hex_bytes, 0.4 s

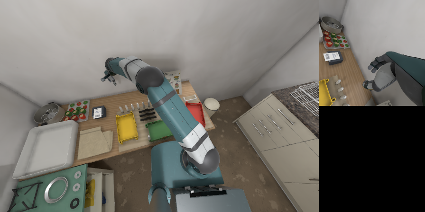R -346 598 592, 0 100 0, -68 0 73, 37, tips 15 21 124, 24 73 125, 6 73 125. Base. Head -4 58. Camera 1080, 0 84 54, 100 0 0

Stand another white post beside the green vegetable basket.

7FF8057FE8008008009E880080080080080080080080080091F800802800800
